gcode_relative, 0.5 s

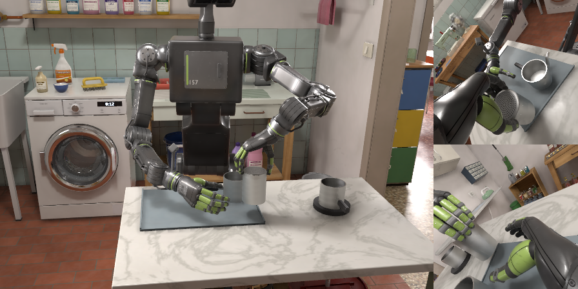R 525 59 80, -15 96 -25, 99 16 2, 92, tips 15 -7 124, 21 100 125, 4 100 125, -13 101 122, -28 100 105. L 517 160 157, 4 1 -100, 24 97 2, 66, tips 14 -7 124, 22 -86 126, 4 -89 125, -13 -84 122, -28 -85 109. Base. Camera 1749 23 683, -94 1 -34, 1 100 2

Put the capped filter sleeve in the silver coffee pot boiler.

T1 G91 G1 X-34.6 Y1.3 Z26.2 A-12.9 B-3.6 C15.5 S95.5
T1 M100 (thumb) 0.0 -1.0 -0.6
T1 M100 (index) -0.1 1.0 0.2
T1 M100 (middle) 0.0 1.2 0.0
T1 M100 (ring) 0.1 1.2 0.0
T1 M100 (little) 0.1 0.9 -1.1
T2 G91 G1 X-31.3 Y111.3 Z37.5 A-1.1 B-3.8 C24.3 S50.9
T2 M100 (thumb) 0.4 -0.4 0.1
